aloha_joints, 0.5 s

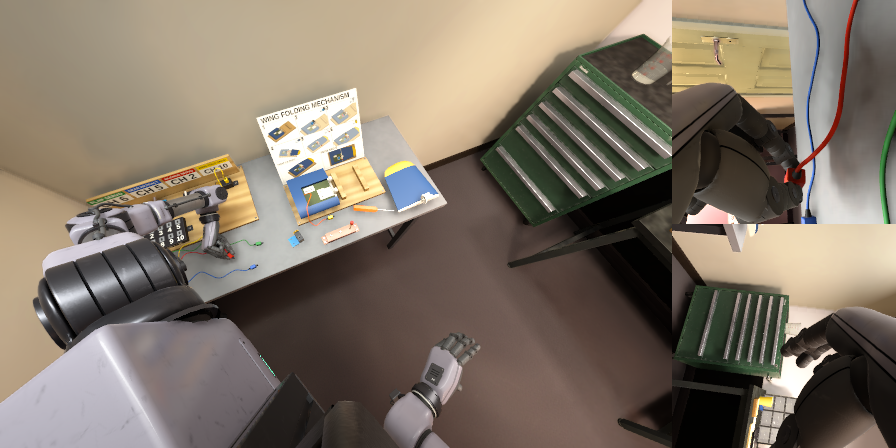R joints -40 17 138 153 31 161, 343 -266 205, 60 -62 -51, 78 60 17, 96, tips 15 -12 123, 26 105 124, 5 106 125, -16 106 122, -40 102 103. L joints -33 53 75 101 -100 156, 50 463 46, 15 -73 -67, 95 30 -11, 0, tips 14 -37 124, 21 -58 126, 5 -44 63, -12 -42 56, -27 -39 52. Torso joints 716. Base. Head 46 69. Camera 199 40 873, 25 26 -93, 72 -70 0
[-0.572, 0.927, 1.309, 1.756, -1.752, 2.718, 0.00, 0.014, -0.037, 0.124, 0.021, -0.058, 0.126, 0.005, -0.044, 0.063, -0.012, -0.042, 0.056, -0.027, -0.039, 0.052, -0.702, 0.303, 2.400, 2.664, 0.543, 2.807, 1.00, 0.015, -0.012, 0.123, 0.026, 0.105, 0.124, 0.005, 0.106, 0.125, -0.016, 0.106, 0.122, -0.040, 0.102, 0.103, 0.716, 0.000, 0.000, 0.000, 0.801, 1.198]

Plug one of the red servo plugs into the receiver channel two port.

[-0.707, 1.062, 1.436, 1.919, -1.658, 2.745, 0.00, 0.017, -0.048, 0.121, 0.020, -0.046, 0.122, 0.005, -0.044, 0.063, -0.012, -0.043, 0.056, -0.027, -0.039, 0.051, -0.702, 0.303, 2.400, 2.663, 0.543, 2.807, 1.00, 0.015, -0.012, 0.123, 0.026, 0.105, 0.124, 0.005, 0.106, 0.125, -0.016, 0.106, 0.122, -0.040, 0.102, 0.103, 0.716, 0.000, 0.000, 0.000, 0.800, 1.198]
